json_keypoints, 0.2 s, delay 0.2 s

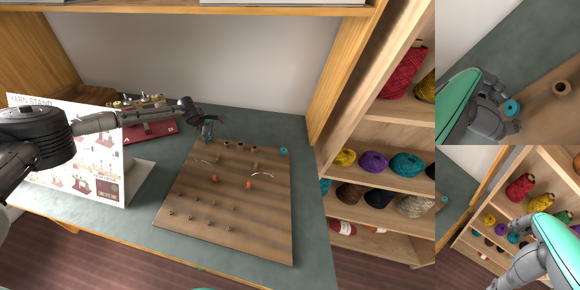R 352 -371 435, 0 1 -100, 100 0 0, 96, tips 15 -12 123, 21 106 124, 4 106 125, -13 107 122, -28 104 102. L 646 182 28, 0 0 -100, -100 6 0, 23, tips 15 -20 125, 15 -74 125, 6 -43 74, -10 -40 66, -21 -39 60. Base. Head 12 39. Camera 126 18 508, 70 17 -70, 21 -98 -2
{"right": {"points": [352.5, -371.6, 555.4, 294.4, -370.9, 435.5, 410.4, -371.1, 435.4], "thumb": [14.9, -12.1, 123.0], "index": [21.1, 105.7, 124.2], "middle": [4.0, 106.4, 125.3], "ring": [-12.5, 106.7, 121.6], "little": [-28.1, 104.4, 102.2]}, "left": {"points": [646.7, 181.7, 148.0, 624.7, 183.0, 28.1, 667.7, 180.5, 27.9], "thumb": [15.3, -20.4, 124.8], "index": [15.4, -73.6, 124.9], "middle": [6.3, -43.3, 74.2], "ring": [-9.8, -40.1, 66.3], "little": [-21.4, -39.0, 59.8]}, "base": [0.0, 0.0, 0.000], "head": [0.214, 0.675]}

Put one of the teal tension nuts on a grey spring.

{"right": {"points": [352.3, -371.5, 555.5, 294.2, -370.8, 435.6, 410.2, -371.0, 435.4], "thumb": [14.9, -12.0, 123.1], "index": [21.1, 105.6, 124.2], "ring": [-12.6, 106.7, 121.6]}, "left": {"points": [646.7, 182.0, 147.9, 629.6, 183.1, 28.0, 662.8, 181.1, 27.9], "thumb": [15.3, -29.2, 124.9], "index": [15.4, -67.7, 125.4], "middle": [6.3, -43.3, 74.3], "little": [-21.2, -39.0, 59.9]}, "base": [0.0, -0.1, 0.000], "head": [0.217, 0.675]}
